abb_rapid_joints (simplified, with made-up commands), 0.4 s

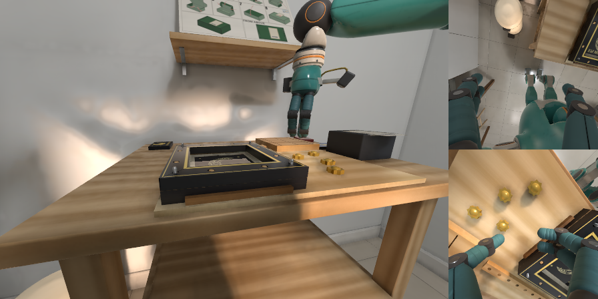R joints 87 96 -48 118 102 -92 -80, 442 -334 877, -1 1 -100, -60 80 1, 50, tips 0 -39 139, 12 29 131, -12 29 131. L joints 149 83 -76 120 -50 104 -15, 359 192 1070, 0 0 -100, 0 -100 0, 126, tips 0 75 145, 12 -74 147, -12 -74 147. Torso joints 352. Base. Camera 178 -35 925, 91 -36 -22, -37 -93 0
T_ROB_R: MoveAbsJ [87.0,96.1,-47.7,117.7,101.5,-92.0,-80.3], v10, fine, tool0;
T_ROB_R: g_MoveTo 50.2;
T_ROB_R: Set_thumb [0.0,-38.7,138.7];
T_ROB_R: Set_index [11.5,28.6,131.1];
T_ROB_R: Set_middle [-11.5,28.6,131.4];
T_ROB_L: MoveAbsJ [149.2,83.2,-76.0,119.9,-49.9,103.6,-15.3], v10, fine, tool0;
T_ROB_L: g_MoveTo 126.1;
T_ROB_L: Set_thumb [0.0,75.1,145.4];
T_ROB_L: Set_index [11.5,-74.0,146.6];
T_ROB_L: Set_middle [-11.5,-74.0,146.6];
Set_torso [352.2];
Set_base [0.0,0.0,0.0];

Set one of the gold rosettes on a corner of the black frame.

T_ROB_R: MoveAbsJ [85.6,95.6,-47.3,111.6,100.0,-92.5,-102.1], v100, fine, tool0;
T_ROB_R: g_MoveTo 34.7;
T_ROB_R: Set_thumb [0.0,-27.1,131.9];
T_ROB_R: Set_index [11.5,21.9,128.7];
T_ROB_R: Set_middle [-11.5,22.3,129.2];
Set_base [0.1,0.0,0.0];
